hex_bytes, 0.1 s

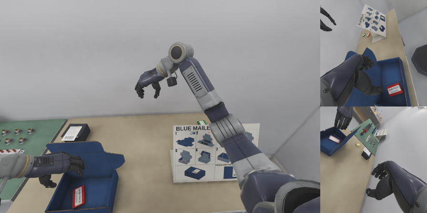R -50 338 502, -3 97 25, -100 -4 3, 45, tips 15 17 125, 21 77 125, 4 77 125, -12 77 122, -27 79 109. L -330 497 211, -5 100 5, -85 -2 -52, 68, tips 15 -5 124, 21 -88 125, 4 -89 125, -13 -88 121, -28 -90 109. Base. Camera 1592, 0 62 78, 100 0 0

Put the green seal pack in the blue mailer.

80080080080080080088780080080080080080080080080080080080080080080086B7736CA7F37BF7664B5800800800800800800800800800800800800800800800800800800
